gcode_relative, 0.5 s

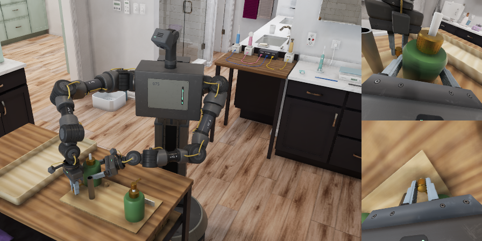R 609 -353 40, 3 2 -100, -71 -71 -4, 23. L 509 -309 72, 31 -92 -26, -95 -32 0, 86. Base. Camera 1793 207 1078, -88 -7 -48, -10 99 4

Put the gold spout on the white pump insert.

T1 G91 G1 X0.3 Y0.2 Z68.1 A0.7 B1.7 C0.0 S0.0
T2 G91 G1 X0.0 Y0.0 Z0.0 A0.0 B0.0 C0.0 S75.6
